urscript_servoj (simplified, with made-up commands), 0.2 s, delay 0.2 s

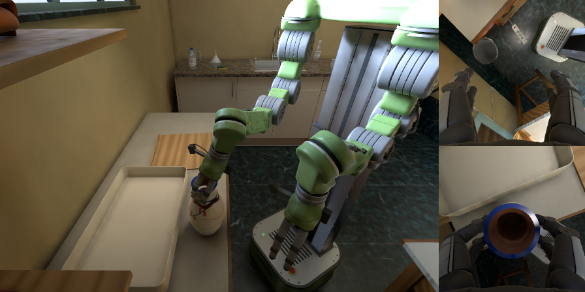R joints -30 15 56 40 111 135 -67, 581 -2 203, 21 -23 -95, -76 -65 -1, 70, tips 19 -43 146, 18 43 147, -18 45 146, -18 -46 146. L joints 11 -23 89 52 107 163 115, 464 270 216, 0 -1 -100, -94 -33 0, 126, tips 18 74 147, 18 -74 147, -18 -74 147, -18 74 147. Torso joints 763. Base. Camera 773 451 701, -39 -73 -57, -88 48 -1
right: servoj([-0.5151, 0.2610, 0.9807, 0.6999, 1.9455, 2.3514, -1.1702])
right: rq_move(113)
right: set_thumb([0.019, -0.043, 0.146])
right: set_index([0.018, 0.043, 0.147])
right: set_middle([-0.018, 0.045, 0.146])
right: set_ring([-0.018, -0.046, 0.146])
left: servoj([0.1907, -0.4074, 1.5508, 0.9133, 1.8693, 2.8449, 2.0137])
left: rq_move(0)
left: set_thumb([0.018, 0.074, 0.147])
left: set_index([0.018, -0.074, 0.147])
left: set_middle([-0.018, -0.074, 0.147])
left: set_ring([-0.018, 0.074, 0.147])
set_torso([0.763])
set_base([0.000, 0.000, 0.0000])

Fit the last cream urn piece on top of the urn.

right: servoj([-0.5211, 0.2673, 0.9556, 0.6957, 1.9519, 2.3338, -1.1598])
right: rq_move(143)
right: set_thumb([0.018, -0.016, 0.141])
right: set_index([0.020, 0.003, 0.136])
right: set_middle([-0.016, 0.004, 0.135])
right: set_ring([-0.016, -0.003, 0.135])
